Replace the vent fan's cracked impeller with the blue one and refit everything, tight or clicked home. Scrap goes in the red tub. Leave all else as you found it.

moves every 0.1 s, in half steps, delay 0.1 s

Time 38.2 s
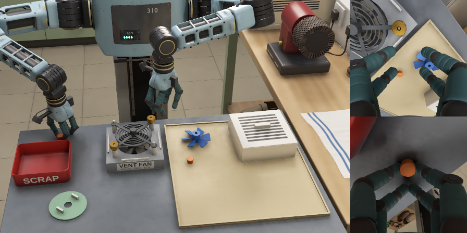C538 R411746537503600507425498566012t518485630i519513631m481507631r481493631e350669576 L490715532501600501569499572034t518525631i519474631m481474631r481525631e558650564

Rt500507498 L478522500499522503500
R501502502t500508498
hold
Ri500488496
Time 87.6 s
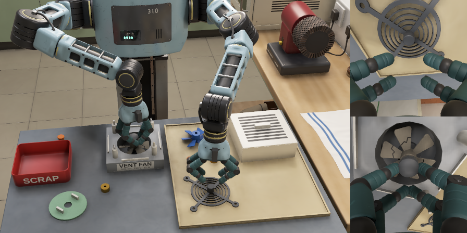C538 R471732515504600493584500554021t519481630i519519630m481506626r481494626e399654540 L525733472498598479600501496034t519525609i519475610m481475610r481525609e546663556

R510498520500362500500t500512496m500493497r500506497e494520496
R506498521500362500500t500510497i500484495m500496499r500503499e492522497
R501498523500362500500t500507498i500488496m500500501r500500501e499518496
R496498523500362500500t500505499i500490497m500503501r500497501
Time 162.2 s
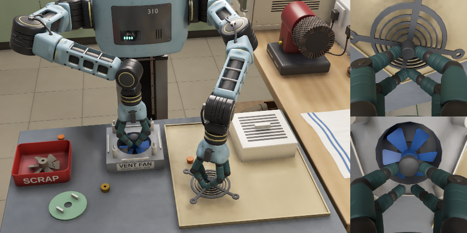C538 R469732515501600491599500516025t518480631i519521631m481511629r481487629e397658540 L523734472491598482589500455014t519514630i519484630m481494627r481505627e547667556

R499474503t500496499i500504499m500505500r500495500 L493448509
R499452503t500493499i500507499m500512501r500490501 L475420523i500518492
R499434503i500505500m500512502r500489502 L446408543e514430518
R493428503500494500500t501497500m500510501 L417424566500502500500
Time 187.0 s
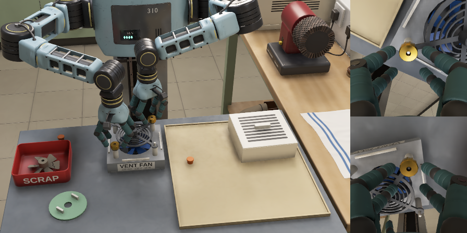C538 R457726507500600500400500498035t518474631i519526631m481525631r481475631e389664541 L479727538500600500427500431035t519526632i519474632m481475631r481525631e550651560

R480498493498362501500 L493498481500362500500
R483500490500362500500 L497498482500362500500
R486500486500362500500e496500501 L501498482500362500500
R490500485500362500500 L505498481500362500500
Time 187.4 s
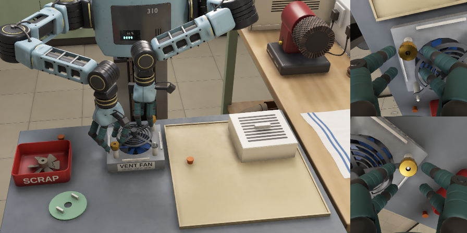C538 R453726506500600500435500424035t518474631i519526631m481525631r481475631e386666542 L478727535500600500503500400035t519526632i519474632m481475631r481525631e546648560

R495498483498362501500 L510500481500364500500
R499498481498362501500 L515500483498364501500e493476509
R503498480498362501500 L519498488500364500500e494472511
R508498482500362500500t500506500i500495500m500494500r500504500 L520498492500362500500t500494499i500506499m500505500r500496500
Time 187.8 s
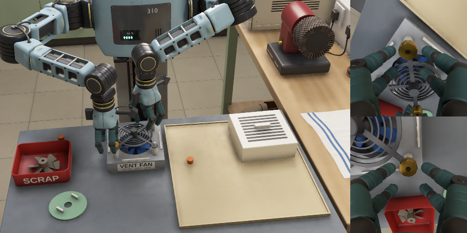C538 R452726502500600500512500401035t518474631i519526631m481525631r481475631e386666542 L479727531500600500576500435035t519526632i519474632m481475631r481525631e544645561

R513498484500362500500 L520498496500362500500
R513500488498388501500t500506500i500495500m500494500r500504500 L519498499500388500500t500494500i500506500m500505500
R509500494498432501500t500504500i500495500m500495500r500504500 L512498502500432500500t500496500i500505500m500505500r500496500
Rt500501500i500496500m500497500r500504501 Lt500497500r500496500
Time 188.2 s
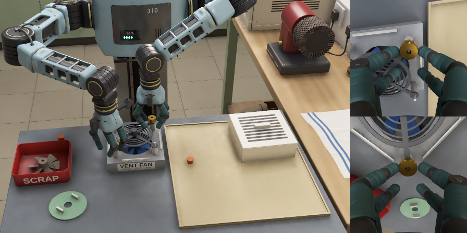C538 R454726499500600500577500437024t518480631i519521631m481519631r481479631e389667541 L483727530500600500600500505023t519520631i519480631m481480631r481522631e543639563

Rt500503499i500498499m500497499r500502500 Li500501500r500496500
Rt500508497i500491496m500491496r500508497 Lt500497499i500505498m500504498r500497499
Rt500512495i500484493m500484493r500514494 Lt500492498i500513496m500511496r500491497
Rt500514495i500481492m500483493r500516493 Lt500487495i500519492m500517493r500484494
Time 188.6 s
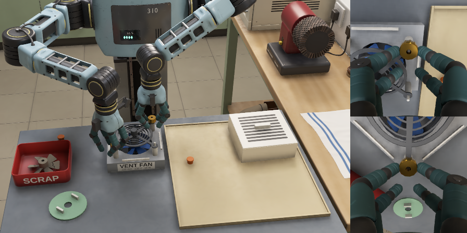C538 R454726499500600500581500442021t518481631i519518631m481513629r481484630e390667541 L483727530500600500599500512021t519519631i519482631m481484630r481517630e543638564

R499498503500508500500t500510497i500487496m500494498r500506498 L499500503498508501500i500519492m500515494r500486494
R496496506500546500500i500486495r500502499 L493500503498546501500t500486495i500520492r500490496
R490496513500590500500t500511496i500484494m500497499r500503499 L486498503500592500500t500489496i500517494m500504499r500496499
R490498519500622500500t500507498i500491497m500503501r500497501 L481498507500624500500t500490497i500515495m500501500r500498500
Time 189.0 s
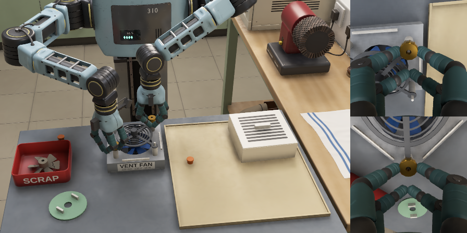C538 R453726499500600500572500430020t518482631i519518630m481505627r481492627e389667541 L482727530500600499600500496018t519517631i519483631m481495626r481507627e543639564

R492498523500634500500i500490497m500502501r500498501e489492504 L481500512500634500500t500491497i500513495m500500501r500500501
R497498525500638500500t500508497m500501500r500499500e493492503 L484500515500636500500t500493498i500511496m500498501r500502501
R501498523500638500500t500509497i500487496m500498499r500502499e493488505 L486500519500636500500t500495498i500509497m500496501r500504501
R505498524500638500500t500510496i500486494m500497498r500504498 L491500521500638500500t500496499i500507498m500495502r500505501e508524493
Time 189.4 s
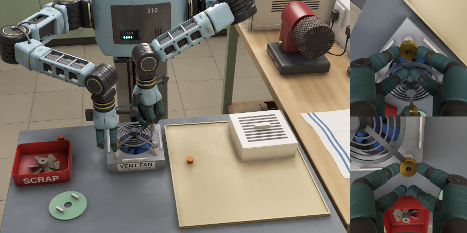C538 R452726503500600500499500400020t518482631i519518631m481506627r481490628e387666542 L479727532500600500567500425019t519517631i519482631m481493628r481509628e544644561

R509498522500638500500t500511496i500484494m500496498r500505498 L494500524498638501500t500497500i500506499m500495502r500505502
R515498520501638497500 L501498523498638501500t500495499i500509498m500499501r500501501
R517498517499638498500t501512496i500483493m500496498r500504498 L505500524498638501500t500493498i500512496m500503499r500497499
R520498513500638500500t501511496 L509500522500638500500t500494498i500510497m500501499r500498499
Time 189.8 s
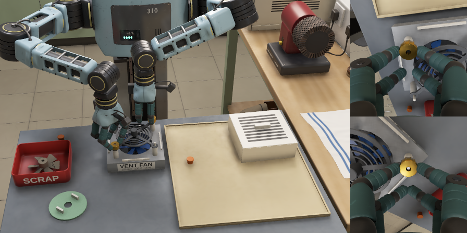C538 R454726506500600500425500433019t518482631i519518631m481505626r481492627e386664542 L478727536500600500489500401019t519517631i519482631m481489629r481513630e546648560

R523498508500638500500i500484494 L513500521500638500500t500496499i500508498m500499500r500501500
R523498504500638500500m500497499r500503499 L517500517500636500500t500497499i500506498m500496501r500504501e522516502
R523498499500638500500 L520500513498636501500i500506498r500504501e523514504
R522498495500638500500 L523500508498636501500t500498499i500505498m500496501r500504501e526514505
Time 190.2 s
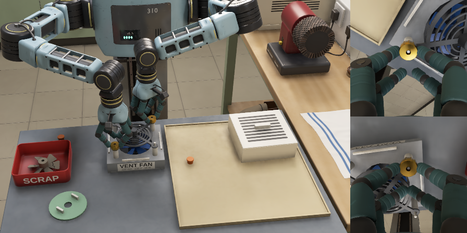C538 R457727507500600500401500511019t519482631i519518631m481505626r481492627e389664541 L480727539500600500419500441020t519518631i519481632m481489629r481514629e550651560

R520498492499638498500 L524500506500638500500t500497499i500506498m500498500r500502500
R516498487499638498500 L524500501499638498500t500494498i500510497m500503499r500497499
R513498484500638500500t500510497i500485494m500498499r500502499 L523500497499638498500t500491497i500514495m500508497r500492497
R510498481500638500500 L521500494498638501500t499486495i500519492m500514494r500486494
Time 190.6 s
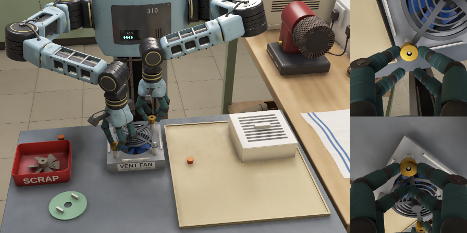C538 R460726506500600500442500581019t519482630i519518631m481505626r481492627e392663540 L483727539500600500402500521020t519518631i519482631m481488629r481514629e554654561

R505498481500638500500t500509497i500486495 L520500490500638500500m500511496r500489496e517514504
R501498480498638501500m500499500r500501500e513488499 L516500487500638500500t500488496i500516494m500504499r500496499
R497498482500638500500t500508497i500487495 L513500484499638498500t500490497i500512496m500500501r500500501
R493498483500638500500m500501500r500499500 L510500481500638500500t500492498i500510497m500497501r500503501
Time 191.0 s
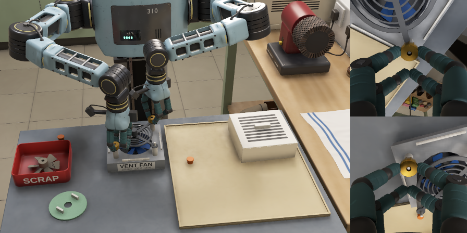C538 R461727502500600500522500598019t519483631i519518631m481505627r481491627e395663539 L486727537500600500450500587019t519518631i519483631m481495627r481508627e557657562

R490498485500638500500t500507498i500488496 L505500481498638501500t500494499i500507498m500496502r500504502
R484498487500636500500i500489496m500501500r500499500 L501500480498636501500t500495499i500506498m500495502r500505502
R481498490500636500500t500509497i500486495m500498499r500502499 L496500480498636501500t500495499i500505499m500495502r500505502e491512493
R481498495500638500500t500510496i500485494m500496498r500504498 L493500481499638498500t499496499i500504499m500495501r500505501e484506491
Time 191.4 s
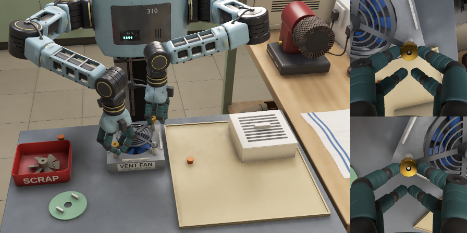C538 R459727499500600500587500550020t518482631i519518631m481506627r481491627e395661540 L486727534499600500531500595020t519518631i519482631m481490629r481512629e558660561

R482498499500622500500t500508498i500488496m500497499r500503499 L490500485499622498500t500497499i500503499m500497500r500503500
R494498500500544500500t500503499i500496499m500499500r500501500 L496500495499544498500t500499500i500501500m500501500r500499500
R510498503500456500500t500499500i500501500m500502501r500498501 L507500506500456500500t500501500i500499500
R519498505501390502500t500497500i500503500m500504501r500496501 L512500514498390501500t500503500i500497500m500499500r500501500
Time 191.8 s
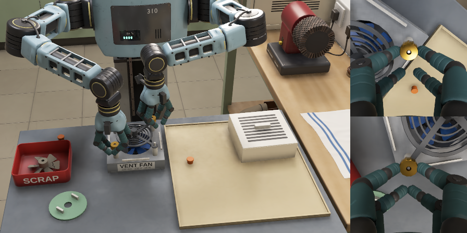C538 R456726498501600500600499498021t518482631i519519631m481506627r481491627e393660540 L485727532500600500575499566021t519519632i519481632m481488630r481515630e555661560

R521498509499366503500t500495500i500505500m500506501r500494501 L513500521498366501500t500505500i500495500m500496500r500504500
R520498513498360501500t500493500i500507500m500514502r500489502e513502495 L505498524500362500500t500508500i500492500m500488501r500509501e509486507
R516500519500360500500t500495500i500505500m500514503r500489503 L502498525500362500500t500505499i500493499m500489501r500509501e504484505
R513498521500362500500t500498500i500502500m500512503r500491503 L496498523501362502500t500502499i500497499m500491501r500507501e497480503
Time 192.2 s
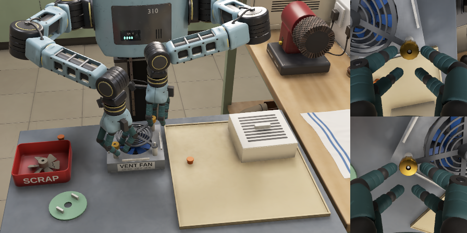C538 R460726499500600500572500570033t518475631i519524631m481515628r481483629e395662540 L487727535500600500507500600034t519526632i519475632m481482630r481519630e558660561

R507500523500362500500r500494502 L493500525501360502500t500499500e494482502
R503498525500362500500m500504501r500496501 L489500522501360502500i500501500e491486499
R499500524500360500500 L486498519502360499500m500498500r500502500e486488497
R494498524500360500500m500502500 L482498514502360499500e481488495
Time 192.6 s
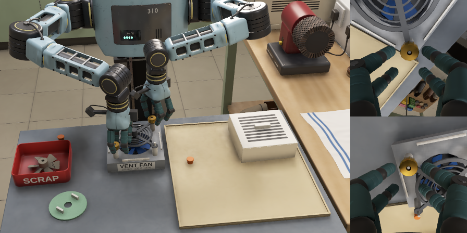C538 R461726503500600500496500600035t518474631i519526631m481524631r481476631e395662540 L486727538500600500430500571035t519526631i519474631m481476631r481524631e557656562

R492498523500360500500r500499500 L478498511500362500500r500501500e476484494
R487498520500362500500 L476498505500362500500
R483500516500362500500 L479498502500362500500
R481500512500362500500 L480500497500360500500
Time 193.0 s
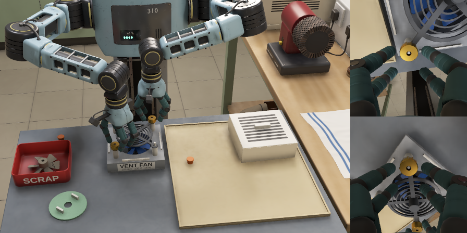C538 R460726506500600500422500563035t518474631i519526631m481525631r481475631e392663540 L482727539500600500400500495035t519526631i519474631m481474631r481526631e554653561

R480500508500360500500 L480500493500360500500
R478498505500360500500 L482500488500360500500e475484497
R478498498500360500500 L486498486500362500500e476480499
R480498493500360500500 L491498482500362500500e478480500
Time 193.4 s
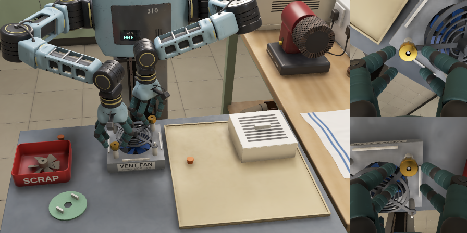C538 R456726507500600500401500483035t518474631i519526631m481525631r481475631e388665541 L479727538500600500438500422035t519526631i519474631m481474631r481526631e549651560

R483498490500360500500t500505500i500495500m500496500r500505500 L494498481500362500500t500494500i500505500m500504500r500495500
R486500486498360501500 L500498478500362500500
R488500486498368501500t500505500i500495500m500496500r500505500 L503500481500368500500t500494499i500505500m500504500r500495500
R494500490500408500500t500505500i500495500m500496500r500505500e504500499 L504500490498408501500t500496499i500505500m500504500r500495500
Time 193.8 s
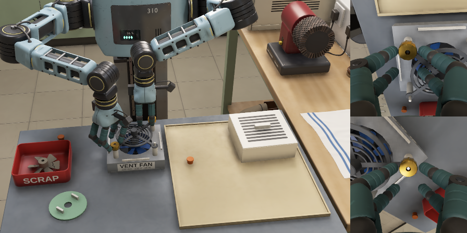C538 R453726505500600500448500415027t518478631i519522631m481522631r481479631e386666542 L478727534500600500517500401026t519520631i519478631m481477631r481522631e546648560

R497498497500454500500i500496500m500496500 L503498497498452501500t500497500i500501500m500504500r500496500
R500498500500486500500t500501500i500499500m500499500r500501500 Lt499500500m500502500r500499500
Rt500505498i500492497m500493498r500507497 L503498501t500495498i500507498m500506498r500494498
Rt500510496i500485494m500487495r500514494 Lt500490497i500515495m500512496r500487495
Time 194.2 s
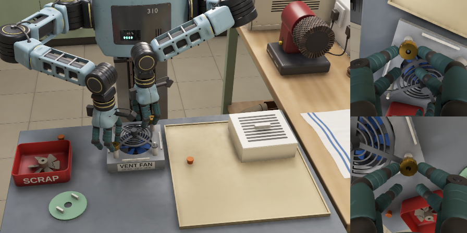C538 R452726504500600500476500403023t518481631i519519631m481519631r481482631e386666542 L478727533500600500546500411024t519519631i519479631m481481631r481518631e545646560

Rt500512495i500481492m500483493r500517492 Lt500487495i500520492m500517493r500483492
Rm500488495r500512495 Lm500513495r500487495
Rt500513495i500481492m500492497r500508497 Lt500487496i500521492m500509497r500491497
Ri500481493m500494498r500506498 L503498503t500491497i500515495m500501500r500499500
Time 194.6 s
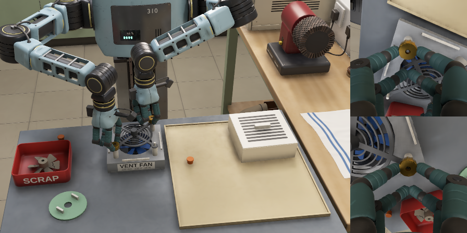C538 R452727504500600500475500403019t518482630i519517630m481507627r481495626e386666542 L478727533500600500546500411020t518517630i519481631m481493627r481505626e545646560

Lt500495499i500510497m500496502r500504502
Rt500513496
Lt500494498i500511497m500498501r500502501
Lt500493498
Rt500511496i500483493m500496498r500504498 L503500503i500512497m500501500r500499500
R503498507500524500500t500509497i500486495m500499500r500501500 L503500507500526500500t500492498i500513496m500502499
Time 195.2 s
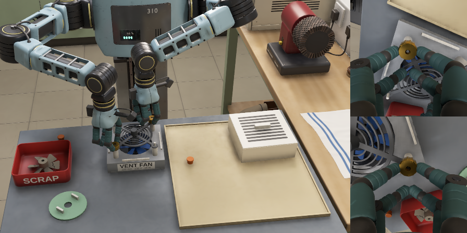C538 R452727504500600500475500403019t518482631i519517631m481507627r481495626e386666542 L478727533500600500546500411021t518517631i519480631m481490628r481508628e545646561

R505498513500570500500t500508498i500488496m500501501r500500501 L500500515500570500500t500493498m500501500
R511498517500610500500i500489497r500499501 L500500522500612500500t500494498i500511496m500499500r500501500
R516498519500630500500t500507498i500490497m500501501r500499501 L502500525500632500500t500496498i500509497m500496501r500504501e514518497
R519498516500636500500t500506498i500493498m500503501r500497501 L508500525500640500500t500497499i500507498m500495502r500505502e517514500
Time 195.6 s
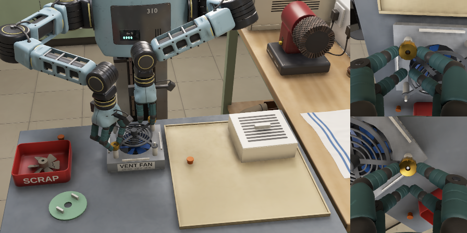C538 R453727506500600500437500422020t518482631i519517631m481509628r481494628e386666542 L478727535500600500504500400021t518517631i519480631m481490628r481508628e546648560

R520498513500636500500t500504498i500494498m500505501r500495501 L512500523500640500500m500496501
R523498508500636500500t500503499i500495498m500506501r500494502 L513500521500640500500t500493498i500510497m500502499r500498499
R523498504500636500500m500505501e521490494 L516498519500638500500t500489497i500515495m500508497r500492497
R523498499500638500500t500506499i500491497m500498500r500502500 L519498516500638500500
